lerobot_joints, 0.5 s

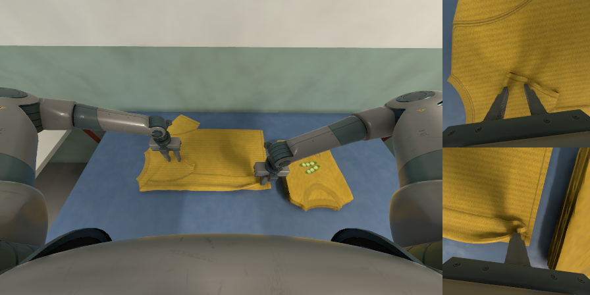R joints 81 41 -125 131 -124 65 -80, 383 -200 30, -1 0 -100, 0 -100 0, 0. L joints 83 44 -121 109 72 -59 72, 516 254 21, 0 -1 -100, 0 -100 1, 43. Torso joints 803. Base. Head 0 56. Camera 127 0 716, 56 0 -83, 0 -100 0
{"right_j1.pos": 81.3, "right_j2.pos": 40.7, "right_j3.pos": -125.1, "right_j4.pos": 130.7, "right_j5.pos": -123.9, "right_j6.pos": 65.3, "right_j7.pos": -80.4, "right_grip.pos": 0, "left_j1.pos": 83.4, "left_j2.pos": 43.7, "left_j3.pos": -120.6, "left_j4.pos": 109.4, "left_j5.pos": 71.6, "left_j6.pos": -58.7, "left_j7.pos": 72.2, "left_grip.pos": 34, "t1.pos": 802.8, "forward.pos": 0.0, "left.pos": 0.0, "turn_left.pos": 0.0, "pan.pos": 0.0, "tilt.pos": 56.0}

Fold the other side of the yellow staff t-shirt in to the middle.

{"right_j1.pos": 82.2, "right_j2.pos": 41.1, "right_j3.pos": -125.3, "right_j4.pos": 128.6, "right_j5.pos": -122.3, "right_j6.pos": 63.8, "right_j7.pos": -83.0, "right_grip.pos": 0, "left_j1.pos": 83.4, "left_j2.pos": 43.8, "left_j3.pos": -120.6, "left_j4.pos": 109.5, "left_j5.pos": 71.6, "left_j6.pos": -58.7, "left_j7.pos": 72.2, "left_grip.pos": 34, "t1.pos": 802.2, "forward.pos": 0.0, "left.pos": 0.0, "turn_left.pos": 0.0, "pan.pos": 0.2, "tilt.pos": 56.0}
